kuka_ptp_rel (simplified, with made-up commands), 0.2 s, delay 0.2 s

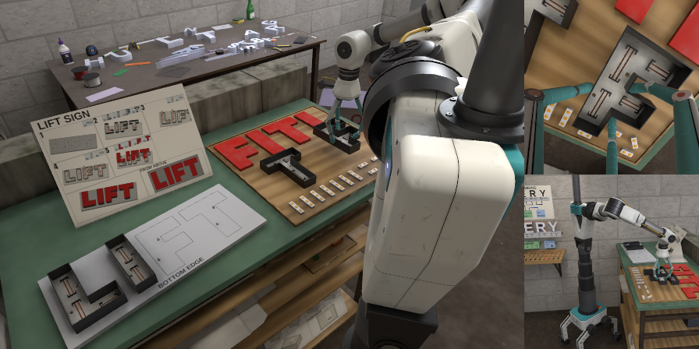R joints 64 124 -97 97 -78 60 -83, 133 -678 938, 0 0 -100, -62 -78 0, 57, tips 0 -38 199, 29 17 199, -28 17 199. Torso joints 434. Base. Camera 98 352 1549, 23 -76 -60, -96 -27 -3

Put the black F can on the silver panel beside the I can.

PTP_REL {A1 -0.18, A2 -2.40, A3 2.63, A4 4.98, A5 -3.40, A6 1.29, A7 8.72}
GRIP(42.0)
SET_middle({middle_x -1.0, middle_y -1.0, middle_z 0.0})
